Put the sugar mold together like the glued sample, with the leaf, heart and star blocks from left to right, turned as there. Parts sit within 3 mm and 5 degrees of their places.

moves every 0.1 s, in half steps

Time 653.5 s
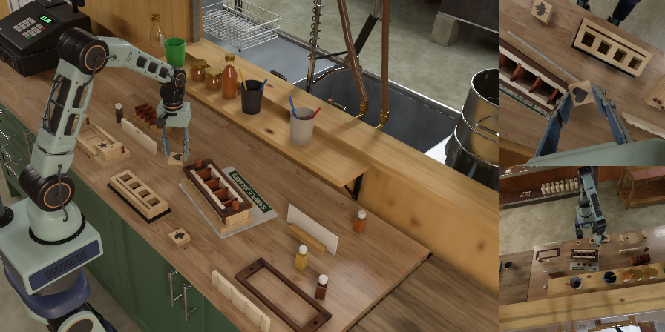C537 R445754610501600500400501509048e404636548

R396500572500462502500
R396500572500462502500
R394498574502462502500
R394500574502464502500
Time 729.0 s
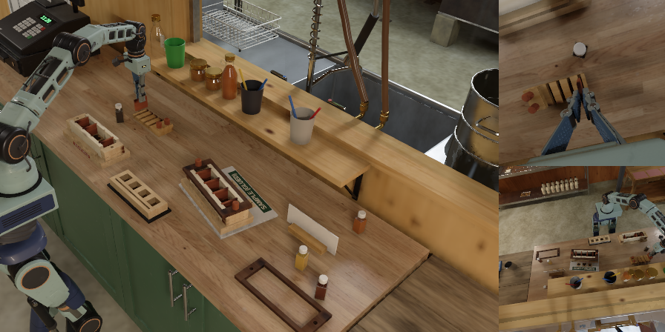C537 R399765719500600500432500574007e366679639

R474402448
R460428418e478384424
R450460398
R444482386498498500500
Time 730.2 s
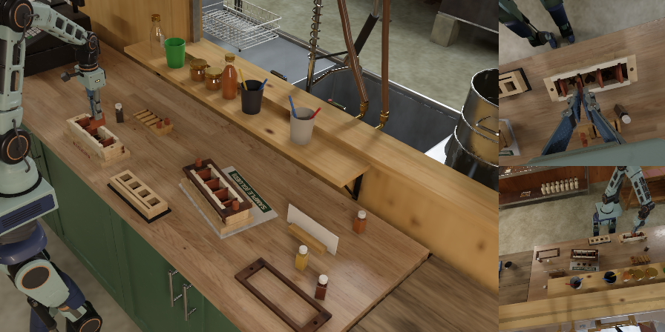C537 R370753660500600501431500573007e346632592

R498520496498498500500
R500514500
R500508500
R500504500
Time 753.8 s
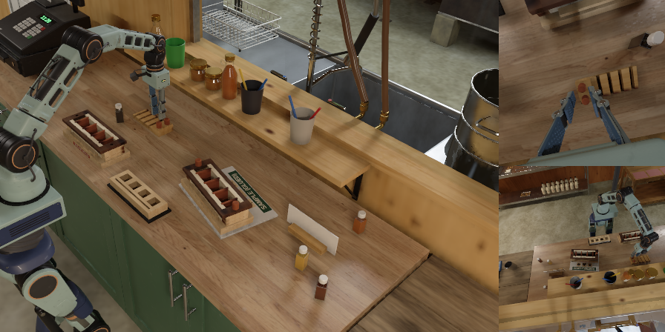C537 R421766689500600500431500573033e383665617

hold
hold
hold
R500520502
R500540502
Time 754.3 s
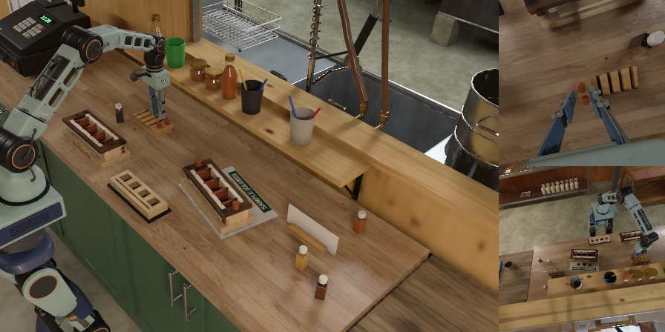C537 R421767689500600500431500573033e383666617

R500548500
R500540500
R500528500
R500516500
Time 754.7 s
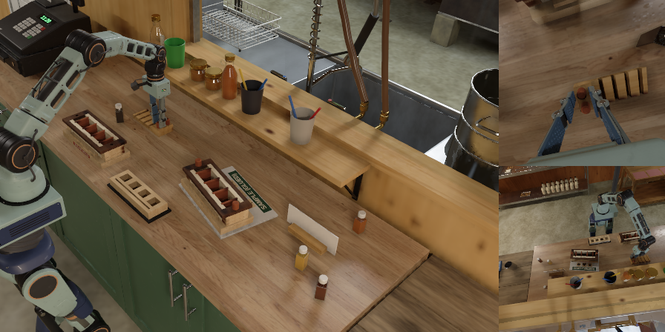C537 R421776689500600500431500573033e384669619

R500506500
hold
hold
R500500500500500500477
hold
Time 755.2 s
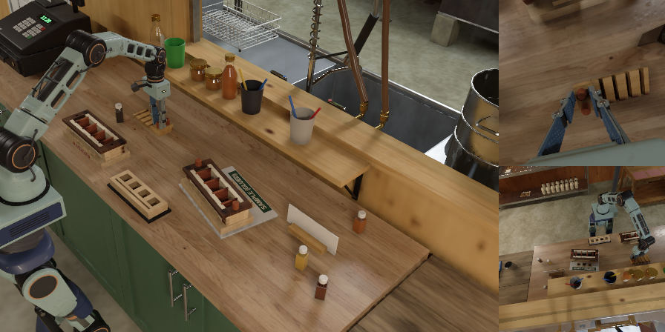C537 R421777689500600500431500573033e384669619

hold
hold
hold
hold
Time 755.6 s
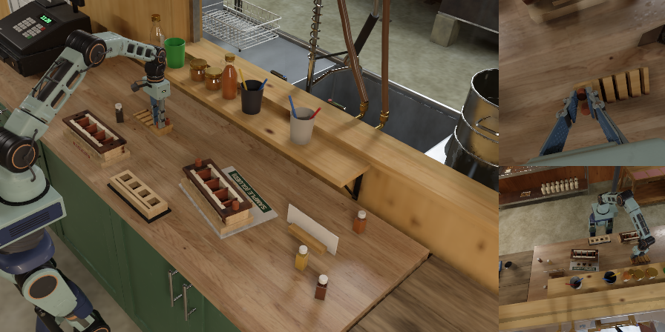C537 R421777689500600500431500573020e384669619

hold
hold
R500474500
R500444500
R494410500
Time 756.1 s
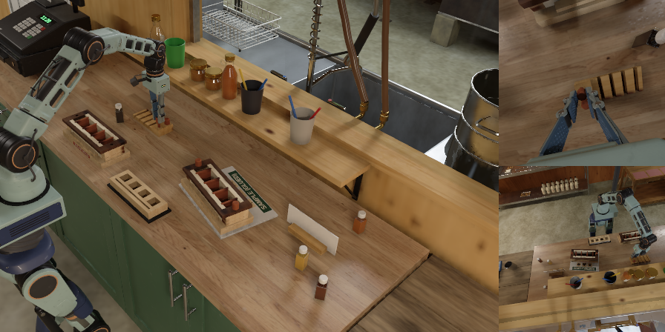C537 R421769689500600500431500573020e383667618

R482390500
R452394500
R420418498
R392452498
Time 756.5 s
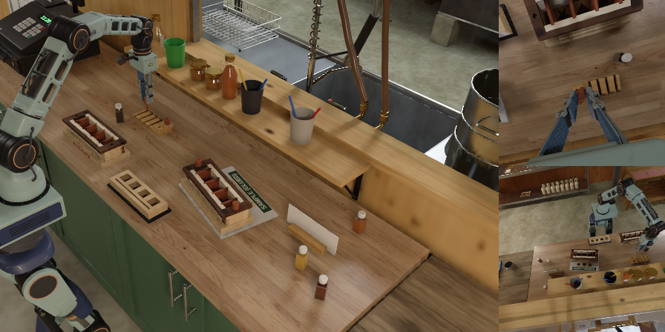C537 R408748689500600501431500573020e375656612

R376478498
R370494496
R370498496500500500500
R370500496
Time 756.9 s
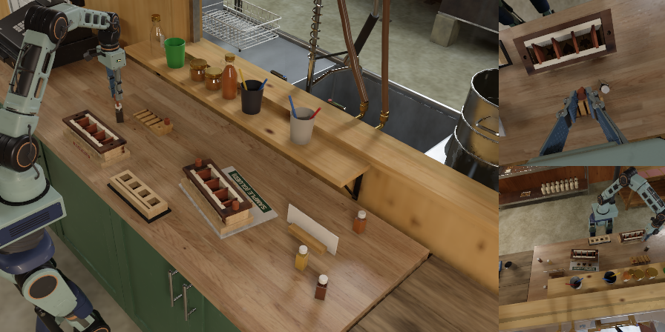C537 R380747688501600500432500573020e363647608

R370500498
R372504498
R374510498
R392518498
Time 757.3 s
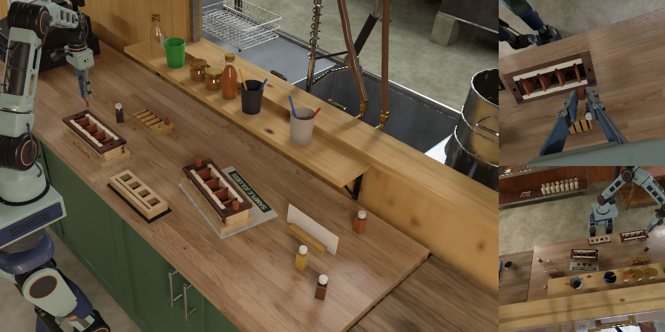C537 R352748688501600500431500573020e352644607

R420524498
R454528498
R478526500
R494518502
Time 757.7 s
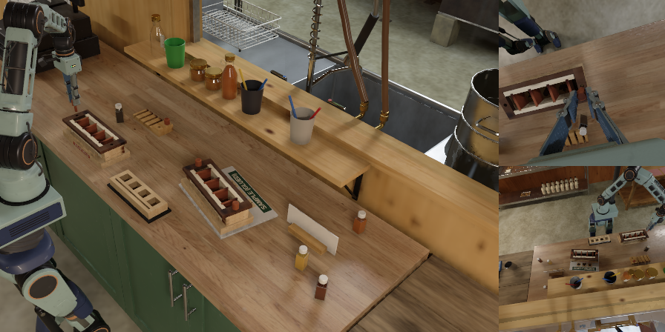C537 R343754688500600500432500573020e348644609

R500512500
R502508500
R500504500
R500504500
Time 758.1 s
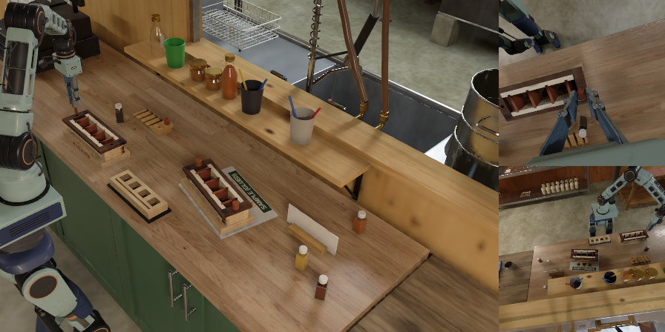C537 R343755688500600500432500573020e348645610

hold
hold
hold
R500504498
R498508498
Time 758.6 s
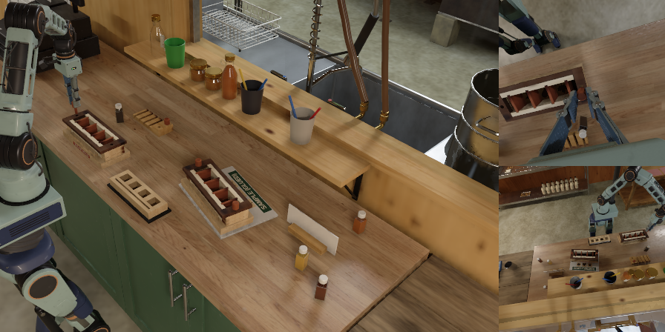C537 R343756688500600500432500573020e348645610

R500510498
R500508500
R500506500
R500506500
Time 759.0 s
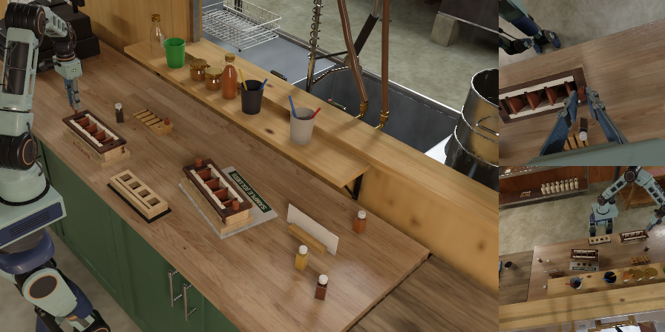C537 R343758687500600500432500573020e348646610

R500510500
R500510500
R500506500
hold
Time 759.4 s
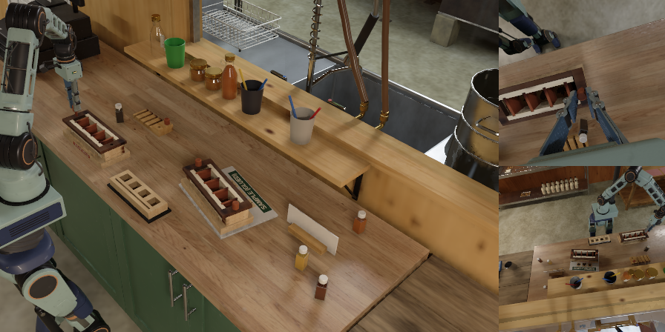C537 R343760687500600500432500573020e348646611

hold
R500502502
R498504502
R498504502
R500504500
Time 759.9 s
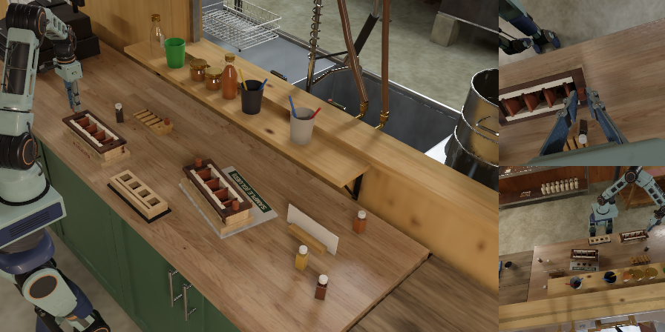C537 R343760688500600500432500573020e348646611

R500506500
R500508500
R500514500
R500520500
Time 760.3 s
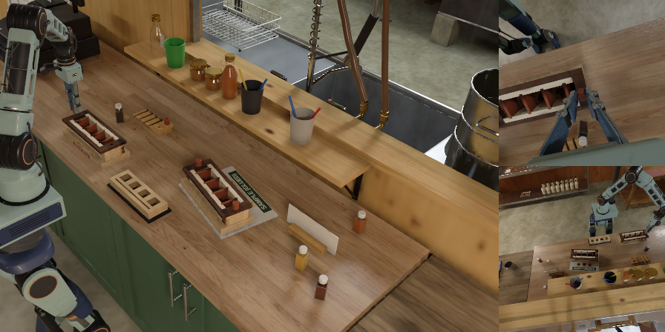C537 R343763688500600500432500573020e348647612

R500522500
R500516500
R500508500
hold
hold
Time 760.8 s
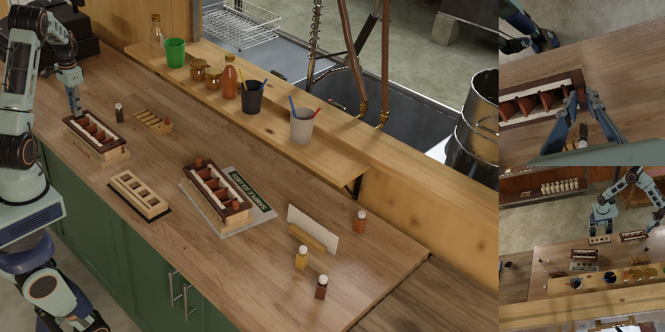C537 R343765688500600500432500573020e348648614

R500502500500500500512
hold
hold
hold
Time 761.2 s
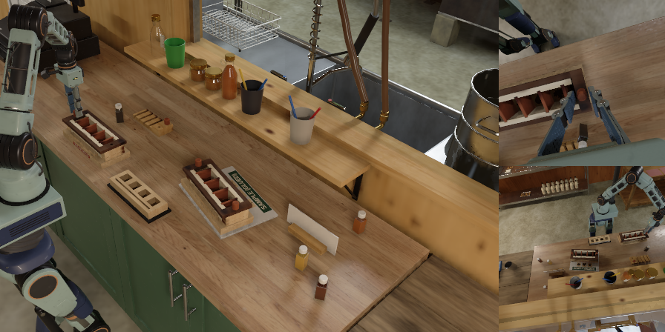C537 R343766688500600500432500573033e348648614

hold
hold
R500474500
R508452500
R536450504
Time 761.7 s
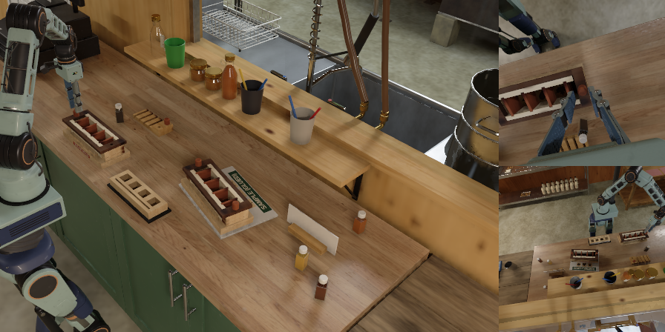C537 R344759688500600500431500573033e348646611

R570464506
R602480510
R620492512
R628498512
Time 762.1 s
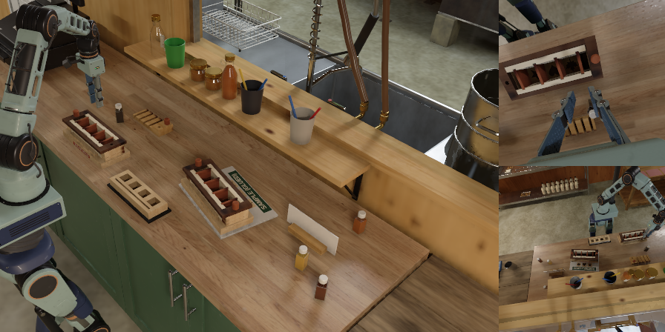C537 R367755690500600500432500573033e356647611

R628500512
R628500512
R628500512
R628502514
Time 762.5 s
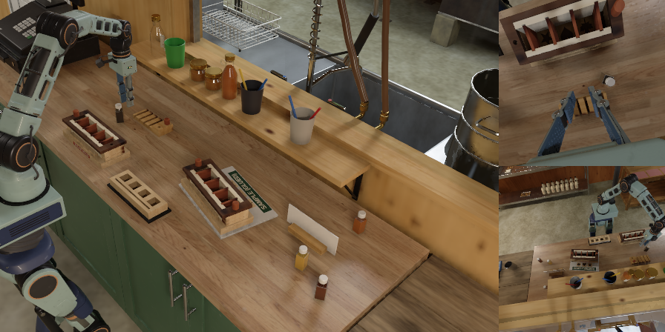C537 R395755693500600500431500573033e368653614

R626504514
R624508512
R620516512
R596530510
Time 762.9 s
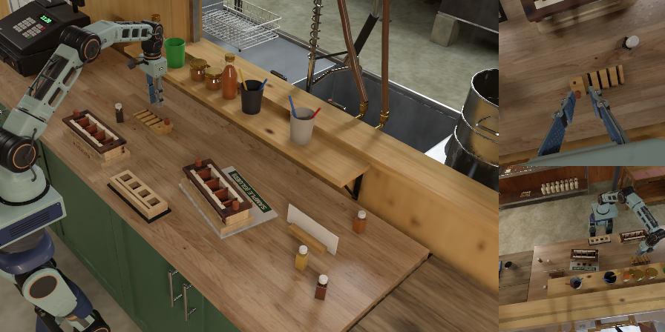C537 R418757695500600500431500573033e380666619

R568538506
R536534504
R514528502
R502518502
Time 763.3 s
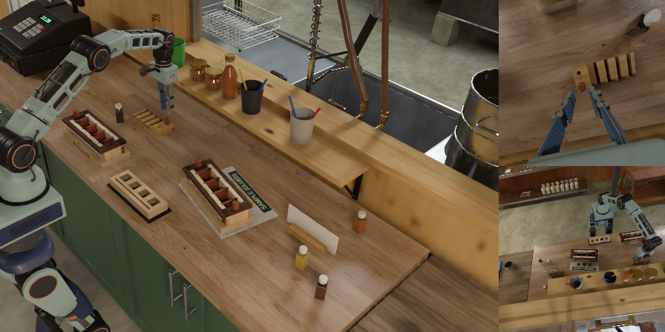C537 R428765696500600500431500573033e386674621

R500510500
R500506500500500500500
hold
hold
hold
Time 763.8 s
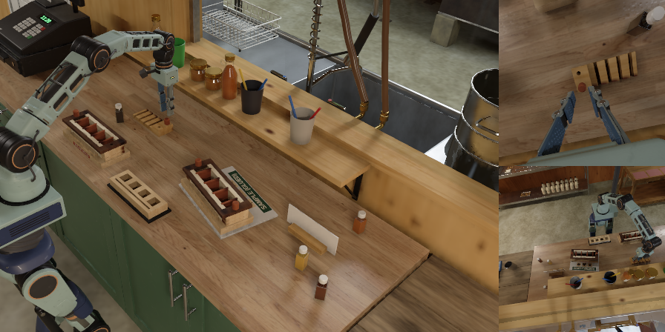C537 R428766696500600500431500573033e386675622

R498520500
R498540502
R500548502
R500540500
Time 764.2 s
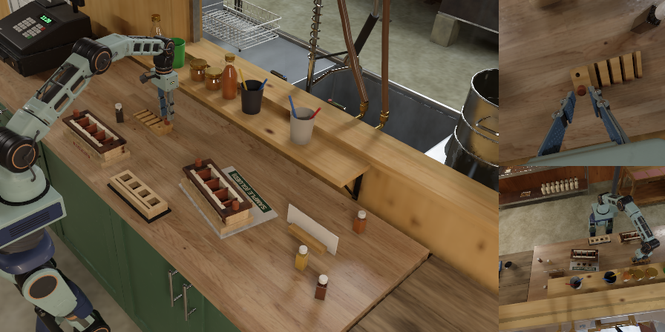C537 R428771696500600500431500573033e386678623

R500530498
R500518500
hold
hold
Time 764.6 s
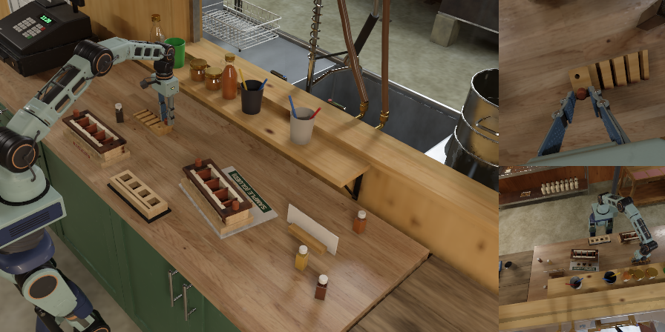C537 R428777696500600500431500573033e387679623

R500500500500500500477
R500500500
hold
hold
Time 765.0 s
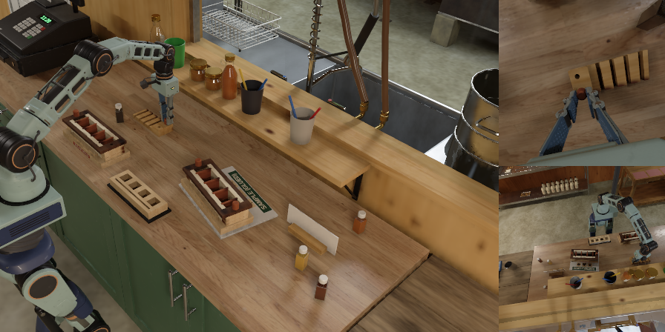C537 R428777696500600500431500573021e387679623

hold
hold
R500476500
R500450500
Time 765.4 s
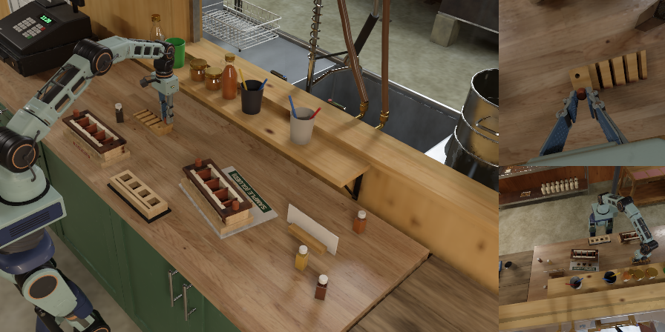C537 R428774696500600500431500573020e387678623

R498416496e496466482
R492400490e492456476
R478398472
R458416450
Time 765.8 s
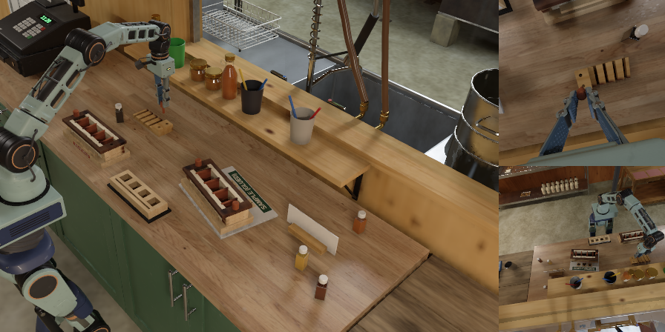C537 R425753692500600501431500573020e384668618

R442444428
R430470412
R426488406
R424496406
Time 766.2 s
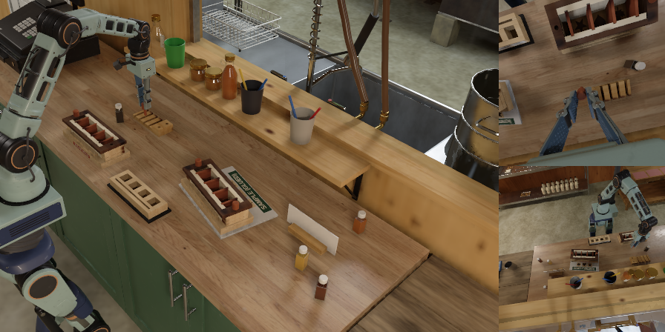C537 R410747673501600501432500573020e374647601

R424500406
R424502404
R424506406
R428512412
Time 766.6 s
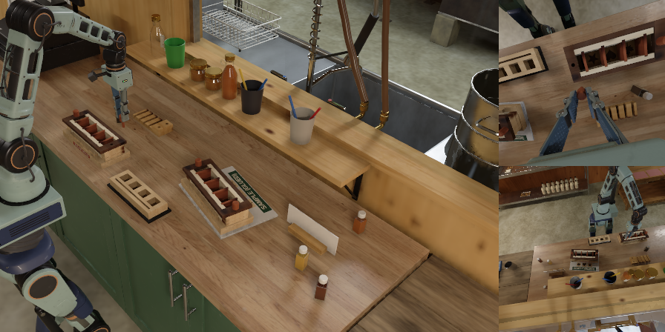C537 R393748653501600501432500573020e362634585

R440520428
R456524446
R476526470
R490524488
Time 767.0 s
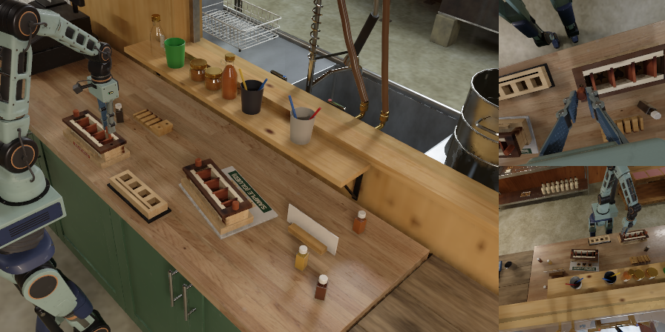C537 R385753642500600500432500573020e355631578

R498518498
R500512500
R500508500
hold
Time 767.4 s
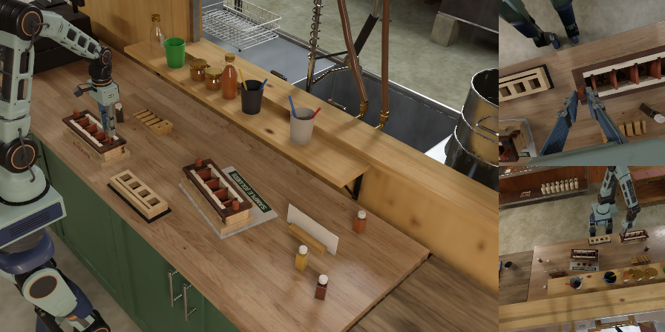C537 R385756642500600500432500573020e356631579

R500504500
hold
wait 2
R502502500
R504502500
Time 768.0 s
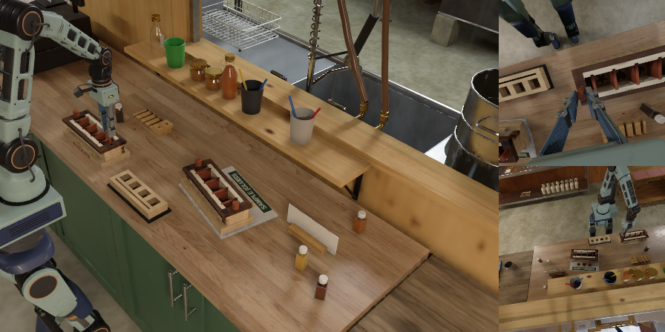C537 R385756642500600500432500573020e357632580

R504504502
R502504502
R502506500
R500506500
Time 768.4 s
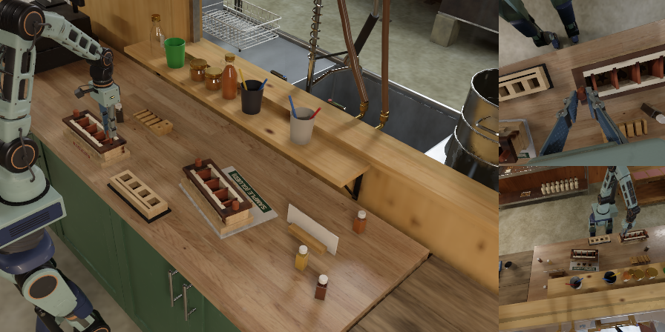C537 R386757643500600500432500573020e357632580

R500506500
R500508500
R500510500
R500510500
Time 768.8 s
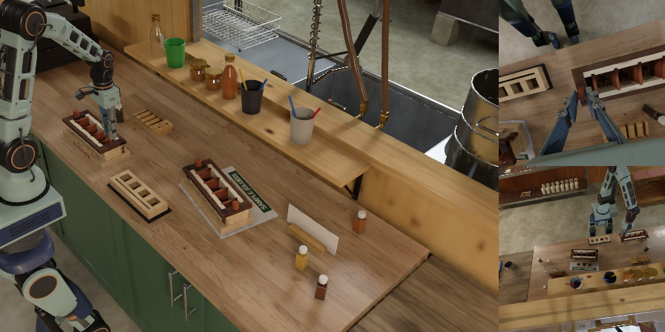C537 R386759643500600500432500573020e358632581

hold
hold
hold
R500502500
R502504502
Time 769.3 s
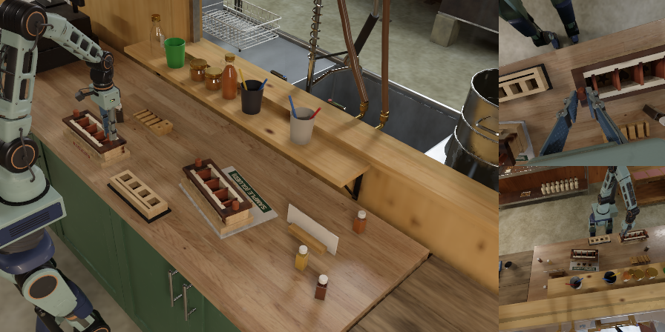C537 R386760643500600500432500573020e358633582

R502504500
R500504500
R500506500
R500508500
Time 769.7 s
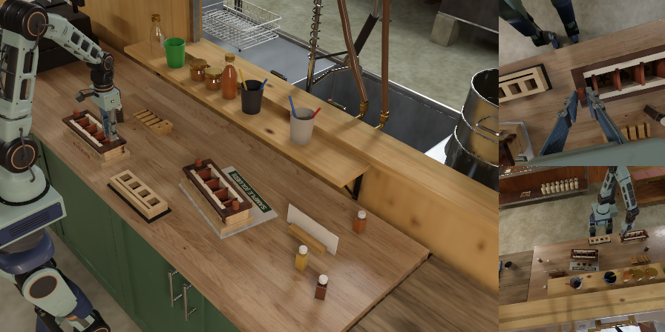C537 R386761643500600500432500573020e359633582

R500514500
R500520500
R500520500
R500516500
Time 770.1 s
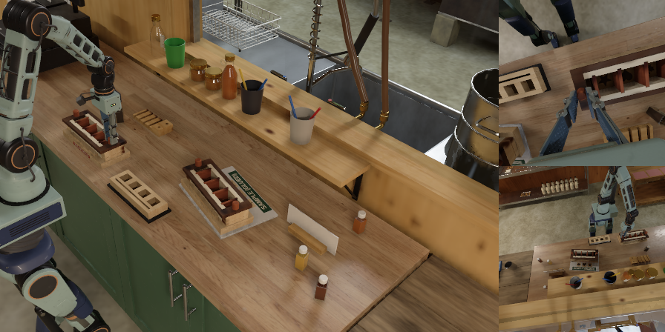C537 R386765643500600500432500573020e360634585

R500510500
hold
hold
R500500500500500500512
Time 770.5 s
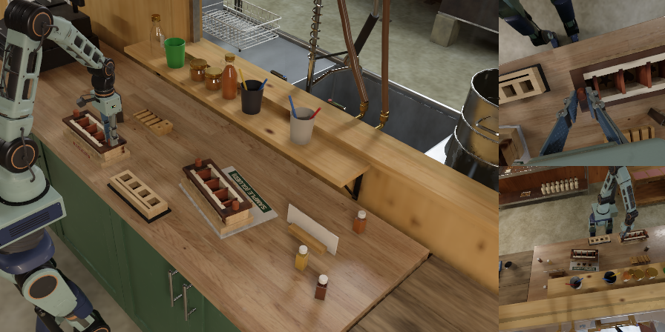C537 R386766643500600500432500573020e361634585

hold
hold
hold
R498492500
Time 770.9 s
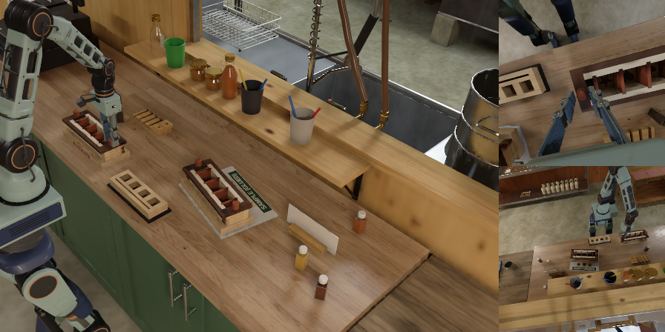C537 R386766643500600500432500573033e361634585

R498476500
R496460496
R492450490
R484446484
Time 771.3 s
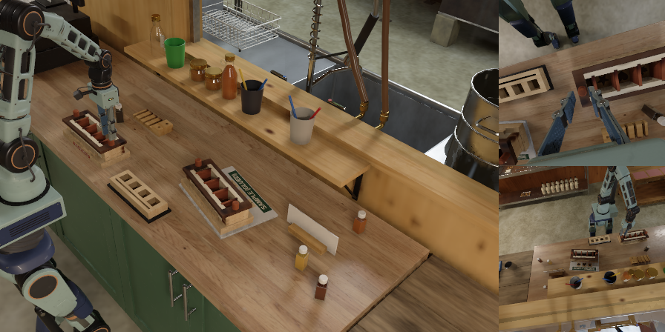C537 R385756641500600500432500573033e357632580

R474448476
R466458468500500500500
R462470464
R462482464
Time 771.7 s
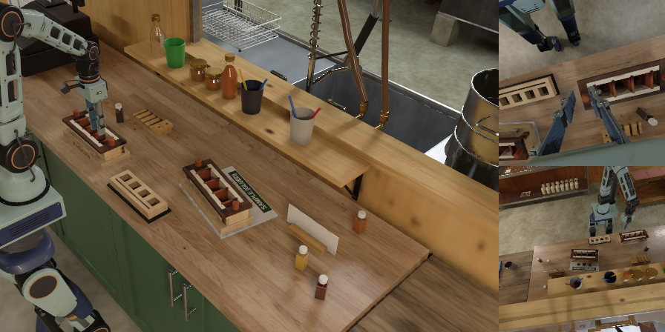C537 R377748634500600501432500573033e348628569

R466490468
R472496476
R480498482
R488500490
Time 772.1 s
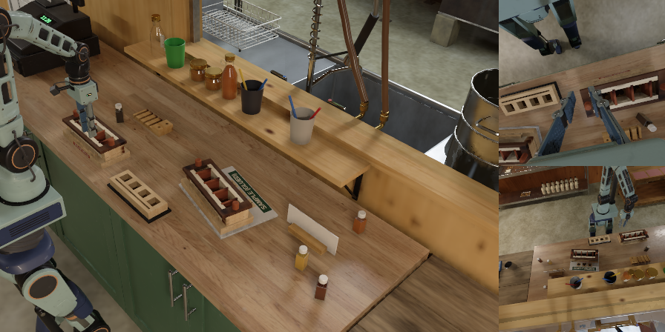C537 R372747629500600501432500573033e343627563

R496500496
hold
hold
hold
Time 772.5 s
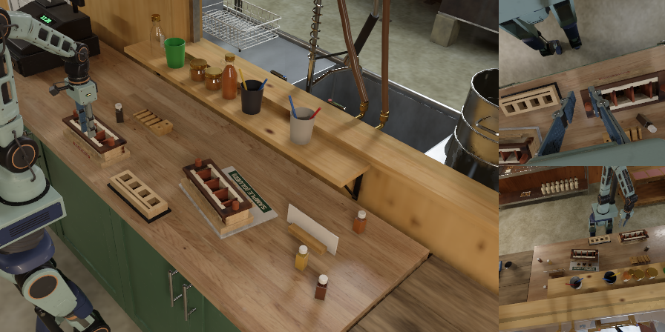C537 R371747629500600500432500573033e343627562

hold
hold
hold
hold
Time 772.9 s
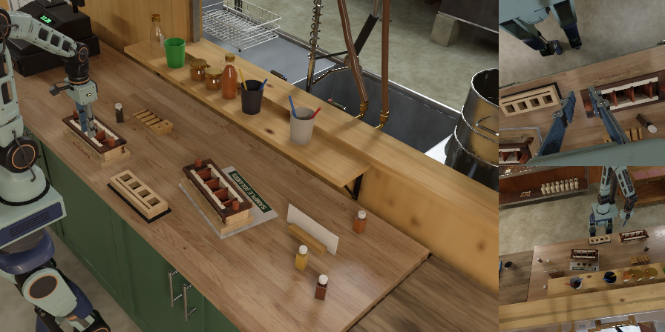C537 R371747629500600500432500573033e343627562

hold
